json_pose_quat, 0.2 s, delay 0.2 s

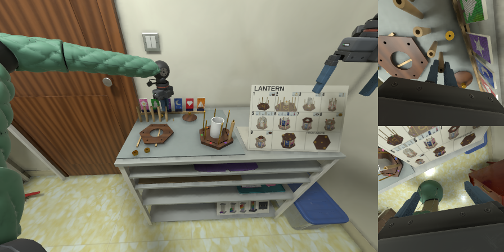R 561 -356 320, 0 0 -100, 0 -100 0, 110. L 774 258 98, 0 0 -100, 88 -47 0, 14. Base. Camera 147 13 447, 80 13 -59, 16 -99 0
{"right": {"position": [0.561, -0.356, 0.320], "rotation": [0.000, 1.000, 0.000, -0.001], "gripper": 0.110}, "left": {"position": [0.774, 0.258, 0.098], "rotation": [0.000, 0.859, 0.513, 0.000], "gripper": 0.014}, "base": [0.000, 0.000, 0.000]}

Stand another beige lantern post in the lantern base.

{"right": {"position": [0.561, -0.356, 0.321]}, "left": {"position": [0.773, 0.256, 0.116], "gripper": 0.009}}
